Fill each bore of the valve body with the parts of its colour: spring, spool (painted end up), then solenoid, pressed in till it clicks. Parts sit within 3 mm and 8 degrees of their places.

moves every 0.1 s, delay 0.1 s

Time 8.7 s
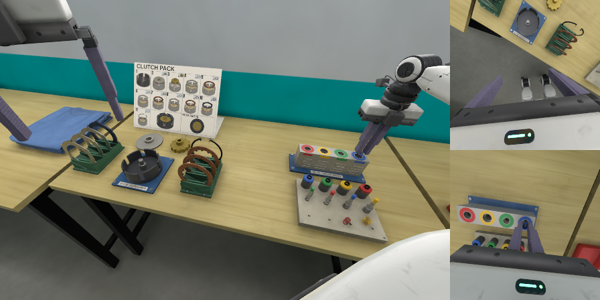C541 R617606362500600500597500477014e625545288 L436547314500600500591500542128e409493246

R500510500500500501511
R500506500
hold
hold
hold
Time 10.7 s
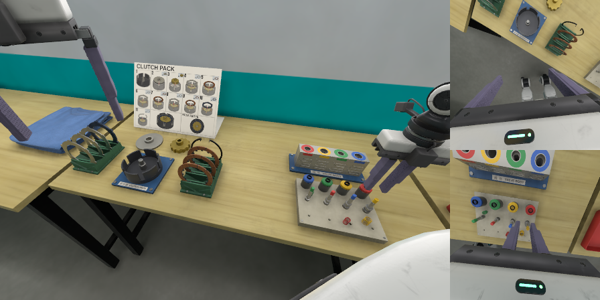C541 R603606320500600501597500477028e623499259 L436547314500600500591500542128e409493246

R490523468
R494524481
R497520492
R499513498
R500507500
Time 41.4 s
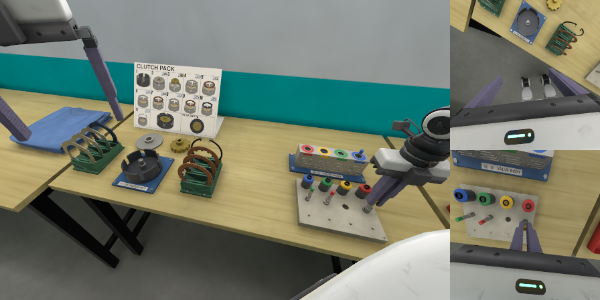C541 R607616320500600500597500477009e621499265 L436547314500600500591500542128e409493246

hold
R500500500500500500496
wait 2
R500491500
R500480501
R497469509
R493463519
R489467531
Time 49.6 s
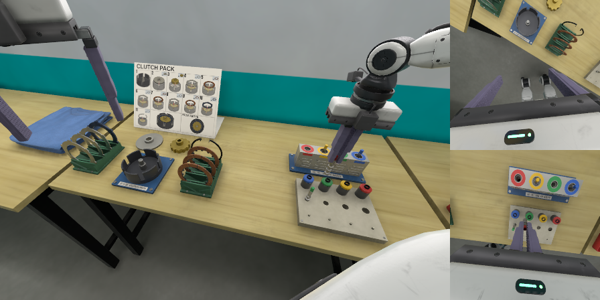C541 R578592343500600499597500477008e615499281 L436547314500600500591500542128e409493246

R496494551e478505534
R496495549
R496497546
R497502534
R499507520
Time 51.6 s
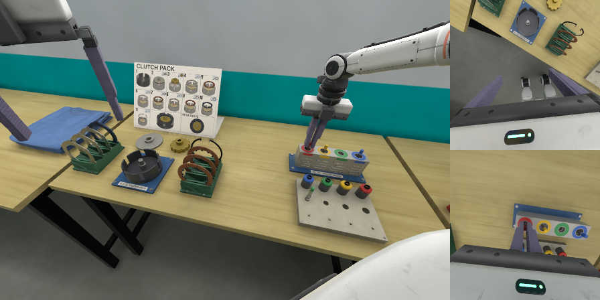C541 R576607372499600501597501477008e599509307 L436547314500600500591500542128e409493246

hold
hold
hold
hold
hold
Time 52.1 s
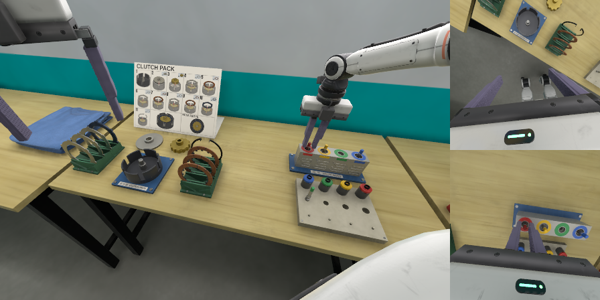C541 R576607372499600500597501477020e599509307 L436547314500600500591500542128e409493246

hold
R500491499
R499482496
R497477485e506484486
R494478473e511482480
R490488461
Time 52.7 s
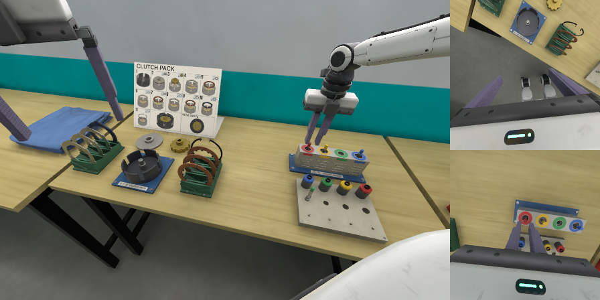C541 R575599368500600501597501477020e601506303 L436547314500600500591500542128e409493245

R489501453
R488507451
R488508451e511490478
R488509451
R489510455
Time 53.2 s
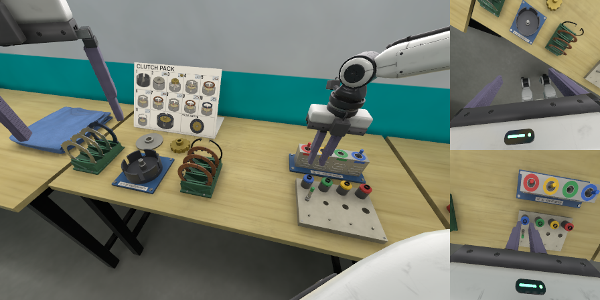C541 R568601339500600501597501477020e610498287 L436547314500600500591500542128e409493246

R492513468
R496513482
R498511492
R500507498
R500503500
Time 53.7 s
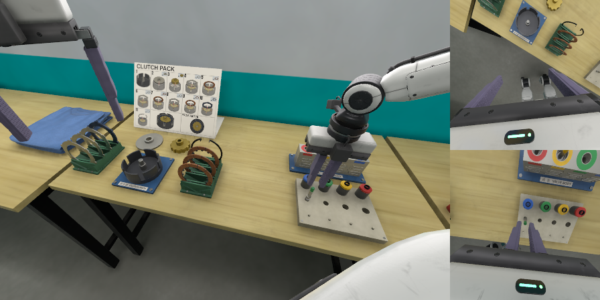C541 R566606330500600501597500477020e611497285 L436547314500600500591500542128e409493246

hold
hold
hold
R500513500
R500526500
R500523500
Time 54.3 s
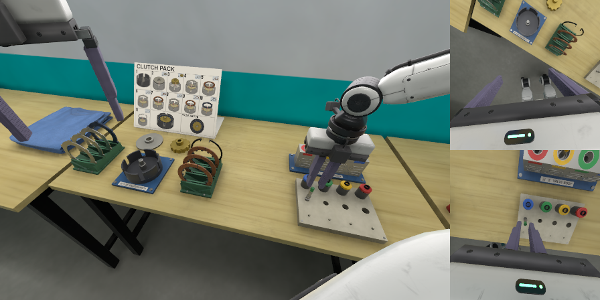C541 R566611330500600500597500477020e611500289 L436547314500600500591500542128e409493246

R500511500500500500500
R500504500
hold
hold
R500499500500500500486
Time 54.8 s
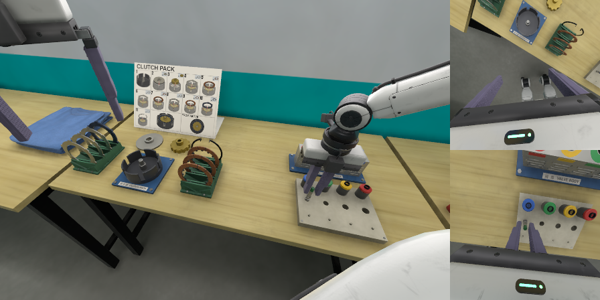C541 R566616330500600500597500477020e610502291 L436547314500600500591500542128e409493246

Re497497500
R500500500
hold
hold
hold
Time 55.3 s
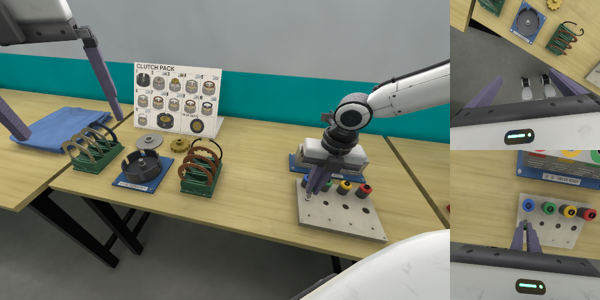C541 R566615330500600500597500477009e610501291 L436546314500600500591500542128e409493246

hold
R500500500500500500496
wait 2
R500491500
R501480501
R507469507
R515464514
R523467522
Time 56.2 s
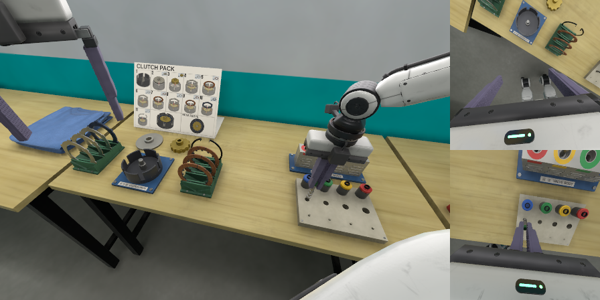C541 R567607331500600500597500477008e611498286 L436547314500600500591500542128e409493246

R530474529e505501494
R535481533e503505501
R537485535e503508505
R537487535e501510509
R537489535e499510512
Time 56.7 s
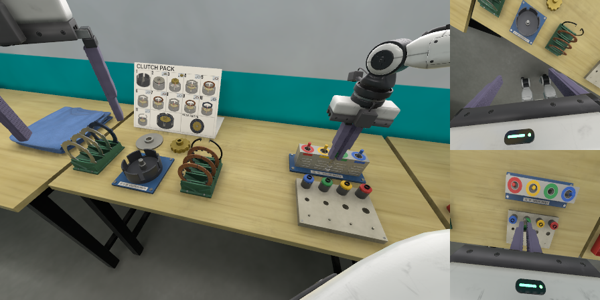C541 R584594347499600500597501477008e615501283 L436547314500600500591500542128e409493246

R536491535
R533495533
R525503524
R515509515
R506508507
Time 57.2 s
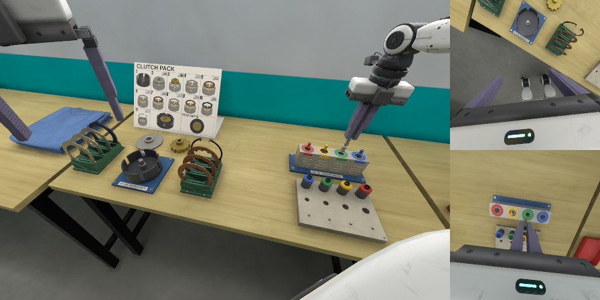C541 R602591364499600499597501477008e613508293 L436547314500600500591500542128e409493245

R501505502
hold
R500501500
hold
hold
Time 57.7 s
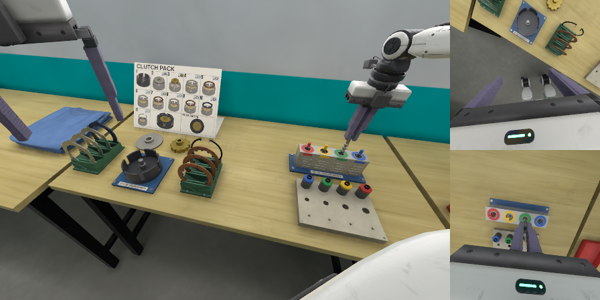C541 R603593366500600500597500477008e613509293 L436547314500600500591500542128e409493246

R500505499
R500511499
R500514500
R500515501
R500518500
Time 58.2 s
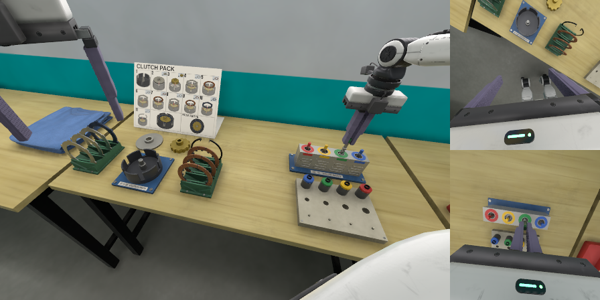C541 R603598366500600500597500477008e613510294 L436547314500600500591500542128e409493246

R500522499e499505504
R500518500
R500512500500500500512
R500506500
hold
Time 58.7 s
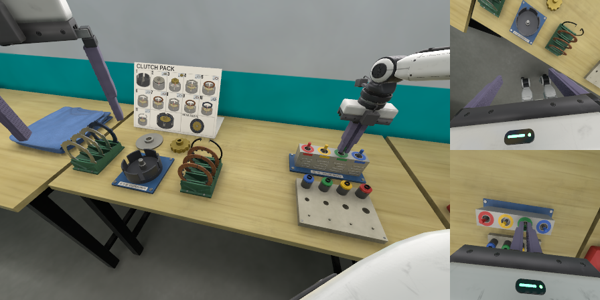C541 R603607366500600500597500477008e613513296 L436546314500600500591500542128e409493246

hold
hold
hold
R498494493500500500504
R496488484
R493487469e508481476
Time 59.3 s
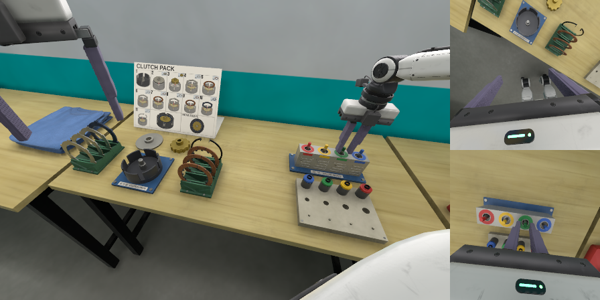C541 R602604362500600501597500477024e615512292 L436547314500600500591500542128e409493245

R490490456e507473468
R488498449e506474466
R488507450
R492515464
R496521481
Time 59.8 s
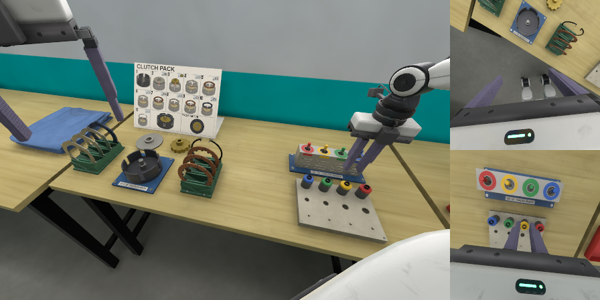C541 R597606339500600501597500477024e618500277 L436547314500600500591500542128e409493246

R498518493
R499511498
R500504500
hold
hold
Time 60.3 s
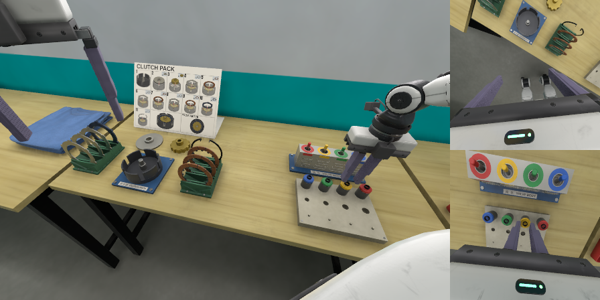C541 R596611337500600500597500477024e618502278 L436547314500600500591500542128e409493246

hold
R500506500
R500511500
R501512500
R501509500
hold
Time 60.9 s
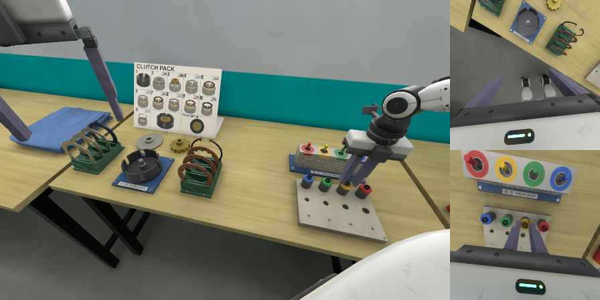C541 R596615337500600500597500477024e619504279 L436547314500600500591500542128e409493246

hold
R500500501500500500475
hold
R500500500
hold
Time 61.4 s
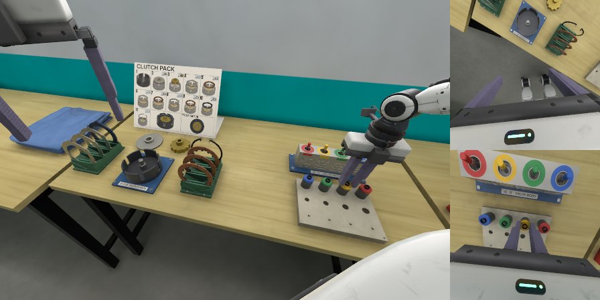C541 R596616337500600500597500477014e619505280 L436547314500600500591500542128e409493246

hold
hold
R500492500
R499482502
R497472511e495491498
R496465521
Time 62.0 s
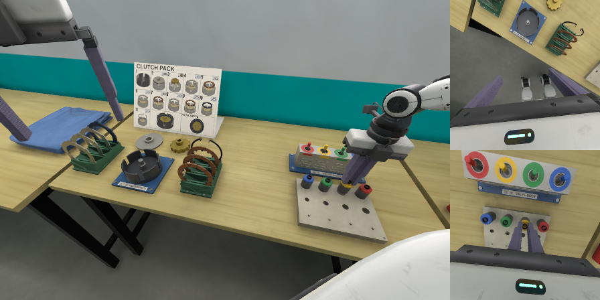C541 R596612337500600500597500477014e619503279 L436547314500600500591500542128e409493246

R494465529
R492468534
R492472538e487501523
R492473539
R492476538
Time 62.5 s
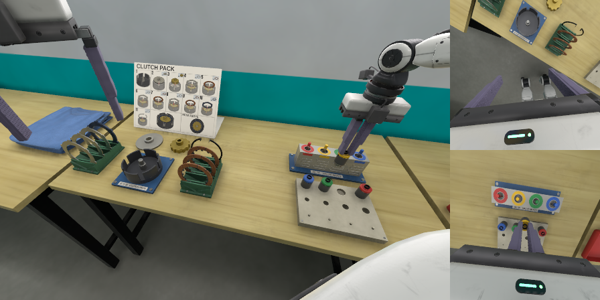C541 R593594353500600499597500477014e614502286 L436546314500600500591500542128e409493246

R493480534
R494491524
R496500513
R499504505
R500503502
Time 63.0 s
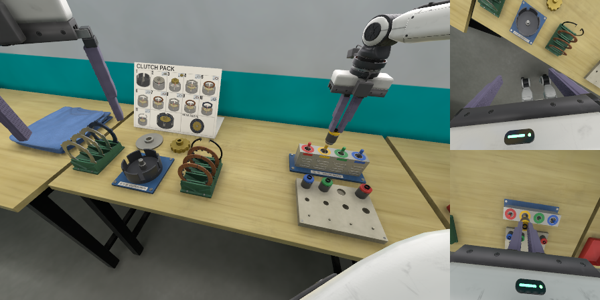C541 R590587368500600500597500477014e606503297 L436547314500600500591500542128e409493245

hold
hold
hold
R501502500
R501504501
R501506501
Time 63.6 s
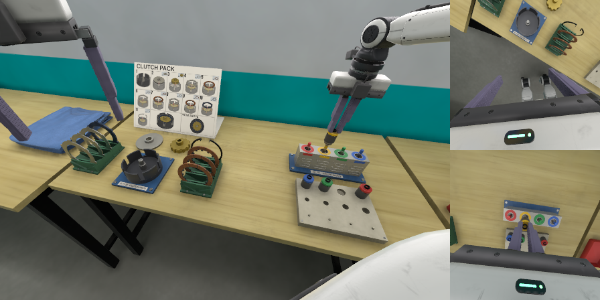C541 R590588369500600500597500477014e606503297 L436547314500600500591500542128e409493246

R500508500
R500514500
R500518500
R500516500
R500511499
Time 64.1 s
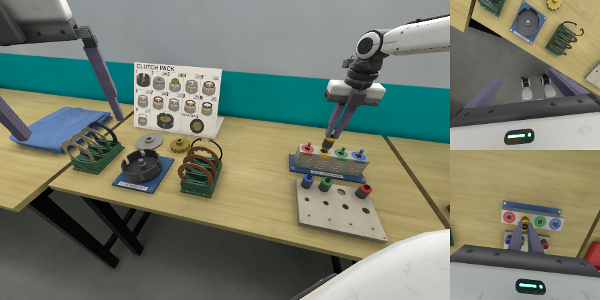C541 R590595369500600500597500477014e606506299 L436547314500600500591500542128e409493246

R500508500
R500508500
hold
hold
hold
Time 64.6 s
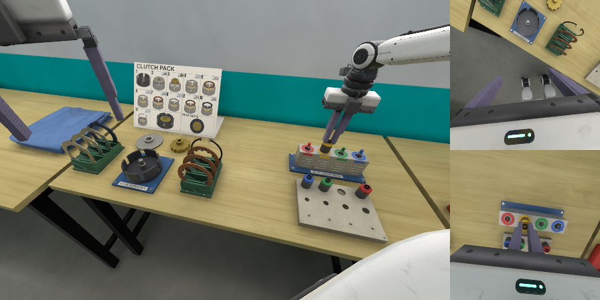C541 R590599369500600500597500477014e606507300 L436547314500600500591500542128e409493246

R500507500
R500513500e497502504
R500519500
R501524500
R501525500
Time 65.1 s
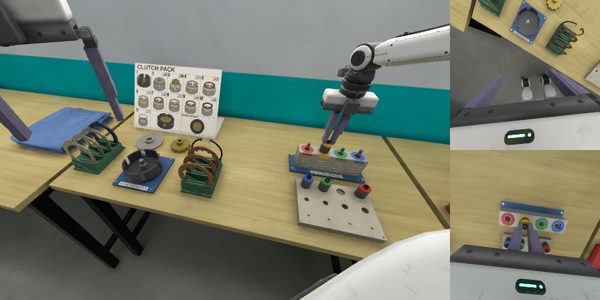C541 R590600370501600501597499477014e605507302 L436546315500600501591500542128e409493247

R501523500
R501516500
R501509500
R501503500
R500499500
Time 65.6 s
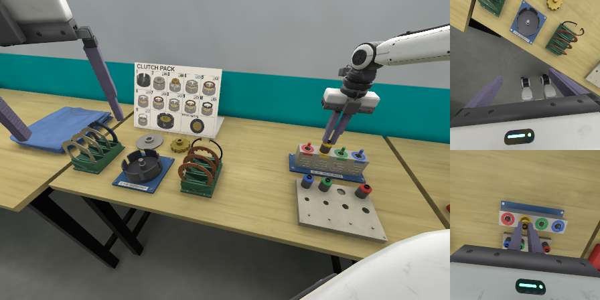C541 R590599369500600500597500477014e606507300 L436546314500600500591500543128e409493246

R500498500
hold
hold
R500499501500500500511
hold
R500500500
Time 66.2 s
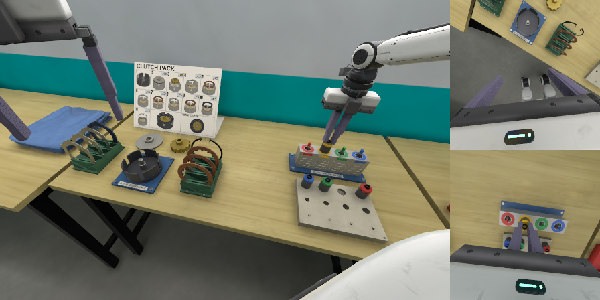C541 R590600369500600500597500477014e605507300 L436546314500600500591500542128e409493246

R500500500
hold
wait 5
R500501499
hold
hold
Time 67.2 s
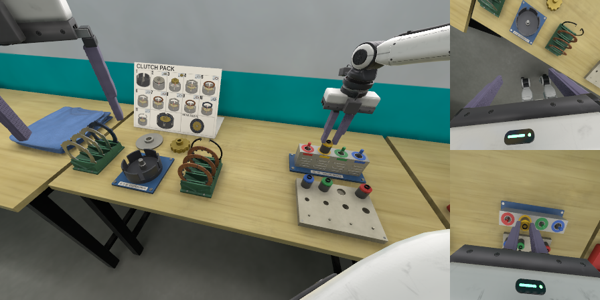C541 R590600369500600500597500477025e606507300 L436546314500600500591500542128e409493246

hold
R499493495
R497487488
R493486473
R490491458e516485469
R489499452e515485468
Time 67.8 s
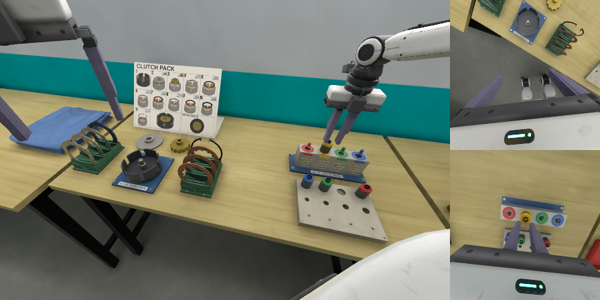C541 R587595360500600500597500477025e611502290 L436546314500600500591500542128e409493246

R489508453e512488472
R491522463e507496484
R494532474e504503497
R497531486e502507505
R498525495
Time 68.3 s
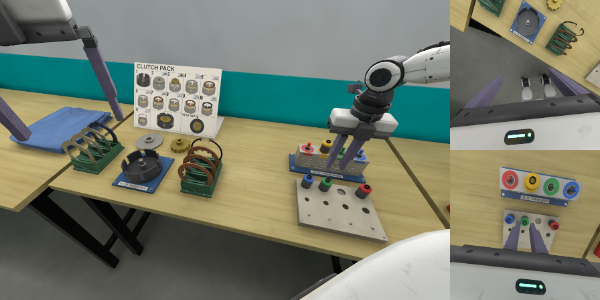C541 R583603341500600501597500477025e615500283 L436547314500600500591500542128e409493246

R499516498
R500508500
hold
hold
hold
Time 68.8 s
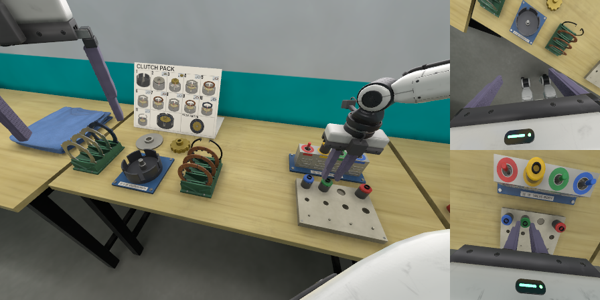C541 R582611340500600500597500477025e615503286 L436547314500600500591500542128e409493246

R500500500
hold
R500503500
R500509500
R500511500
R501510500
R500506501
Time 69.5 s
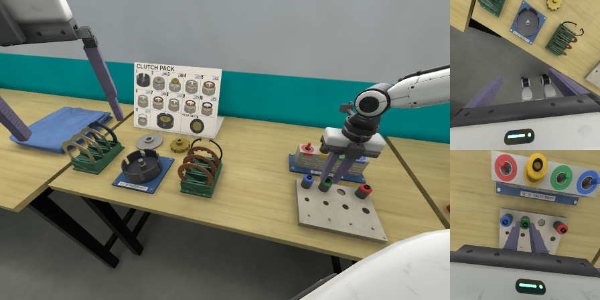C541 R582615340500600500597500477025e615505287 L436547314500600500591500542128e409493246

hold
R500501500
R500500500500500500475
hold
hold
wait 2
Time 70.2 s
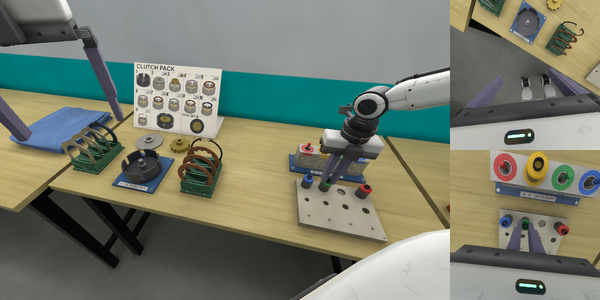C541 R582616340500600500597500477014e615506288 L436547314500600500591500542128e409493246

hold
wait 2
R500492500
R501483501
R507472508
R514465517e499491492
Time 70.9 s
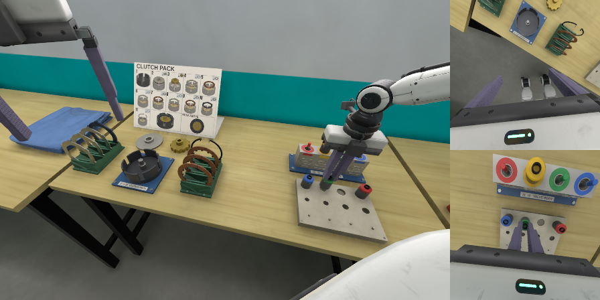C541 R584609341500600500597500477014e616503285 L436547314500600500591500542128e409493246

R519465524e499495497
R522468528e499500502
R524471530e498503507
R525474530e495503510
R524477529
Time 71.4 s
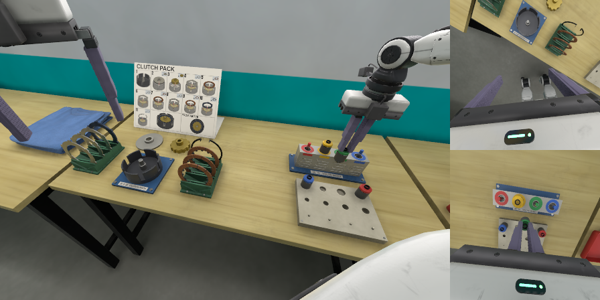C541 R595593355499600500597500477014e615503285 L436547314500600500591500542128e409493246

R521481527
R515491519
R509500511
R504504504
R500504501
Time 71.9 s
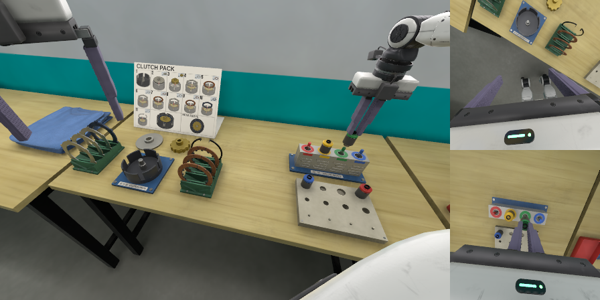C541 R603587365500600500597500477014e612505292 L436546314500600500591500542128e409493245

hold
hold
hold
R500505501
R500511501
R500516500
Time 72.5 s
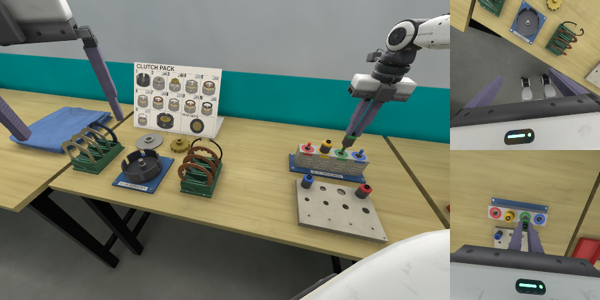C541 R603589365500600500597500477014e612506292 L436546314500600500591500542128e409493246

R500518500
R500516500
R500512500
R500509500
R500507499
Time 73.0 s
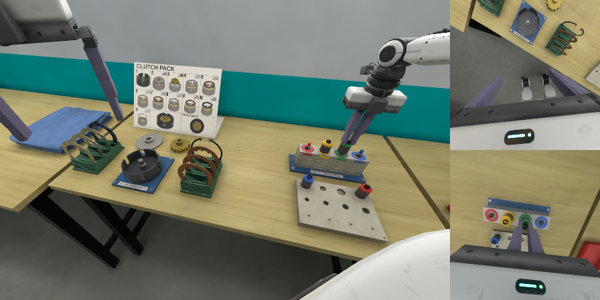C541 R603598366500600500597500477014e613509294 L436547314500600500591500542128e409493245

R500504500
hold
hold
hold
R500508500e499500501
R500514500
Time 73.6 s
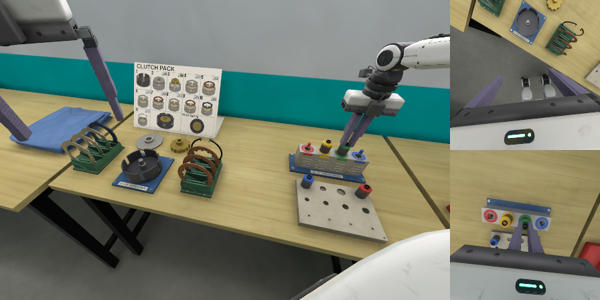C541 R603599366500600500597500477014e613510294 L436547314500600500591500542128e409493246

R500520499
R500524499
R500525499
R500524499
R500517499
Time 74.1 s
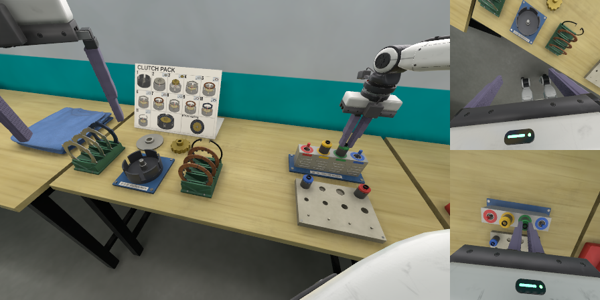C541 R603600367501600501597500477014e613511297 L436547315500600501591500542128e409494247

R500509499
R500504499
R499499499
R499498499
hold
